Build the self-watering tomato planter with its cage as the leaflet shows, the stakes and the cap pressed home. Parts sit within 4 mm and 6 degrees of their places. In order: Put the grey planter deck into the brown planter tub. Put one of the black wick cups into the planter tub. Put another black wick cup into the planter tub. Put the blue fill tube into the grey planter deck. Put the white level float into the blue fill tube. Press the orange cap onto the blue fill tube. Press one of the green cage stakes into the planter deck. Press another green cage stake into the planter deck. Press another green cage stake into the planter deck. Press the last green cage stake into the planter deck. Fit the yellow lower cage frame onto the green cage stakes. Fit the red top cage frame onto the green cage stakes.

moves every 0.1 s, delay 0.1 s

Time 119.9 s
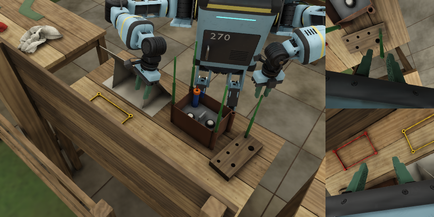C549 R475702446475595483443500582052e448651520 L603712451500600500598500519030e674634466

L502539501
L501531501
L500521500e496509495
L500510500e497503498
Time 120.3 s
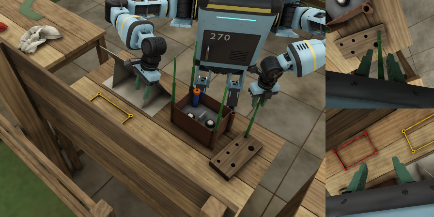C549 R475701446475595483443500582052e448651520 L604728451501600500598499520030e672642462

L500503500
hold
hold
L501500499500500500470
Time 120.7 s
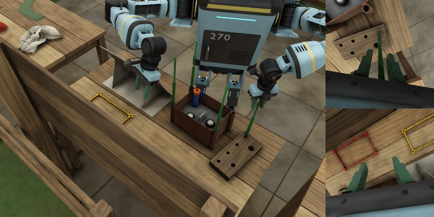C549 R475701446475595483443500582052e448651520 L604729451501600500598499520030e671643461

L502500499
L502500499
hold
hold
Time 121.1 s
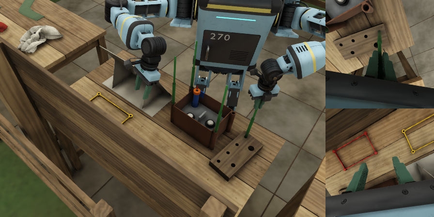C549 R475702446475595483443500582052e448651520 L604729450500600500598500520008e672643462

L501500500
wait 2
L501490500
L501479500
L501464500e504481509
